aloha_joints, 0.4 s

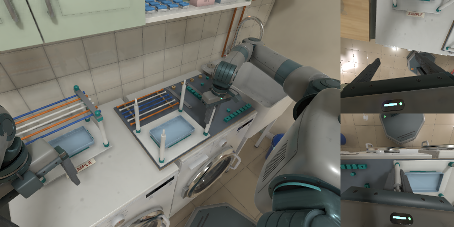R joints 81 47 -82 143 -94 96 -58, 391 -196 124, 2 -1 -100, 45 89 0, 17. L joints 115 67 -102 107 -78 98 -140, 533 434 265, 0 0 -100, 0 -100 0, 128. Torso joints 731. Base. Camera 232 422 736, 37 -61 -70, -81 -58 7
[2.005, 1.170, -1.779, 1.863, -1.355, 1.706, -2.450, 1.00, 1.422, 0.822, -1.437, 2.500, -1.634, 1.674, -1.008, 0.13, 0.731, 0.000, 0.000, 0.000]

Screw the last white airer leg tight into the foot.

[2.007, 1.170, -1.778, 1.860, -1.353, 1.708, -2.453, 1.00, 1.407, 0.828, -1.414, 2.498, -1.626, 1.664, 0.071, 0.10, 0.729, 0.000, 0.000, 0.000]
